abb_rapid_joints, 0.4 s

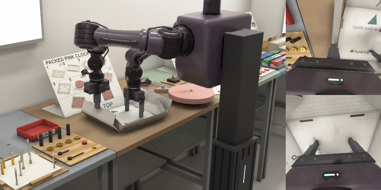R joints 84 -3 -115 70 -65 2 76, 465 47 15, 0 0 -100, -100 3 0, 100. L joints 100 52 -118 101 -69 2 -43, 470 267 102, 0 0 -100, -3 -100 0, 0. Torso joints 818. Base. Camera -1012 1343 802, 69 -64 -33, -67 -74 1
T_ROB_R: MoveAbsJ [84.0,-2.5,-114.8,70.2,-65.1,2.2,76.0], vmax, fine, tool0;
T_ROB_R: g_MoveTo 99.8;
T_ROB_L: MoveAbsJ [100.4,51.5,-117.9,101.2,-69.3,2.3,-43.0], vmax, fine, tool0;
T_ROB_L: g_MoveTo 0.0;
Set_torso [818.1];
Set_base [0.0,0.0,0.0];

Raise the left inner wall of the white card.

T_ROB_R: MoveAbsJ [83.1,-2.8,-115.3,69.4,-64.2,1.9,75.9], vmax, fine, tool0;
T_ROB_L: MoveAbsJ [101.0,55.5,-118.8,99.5,-69.5,2.8,-48.6], vmax, fine, tool0;
T_ROB_L: g_MoveTo 0.3;
Set_torso [817.1];
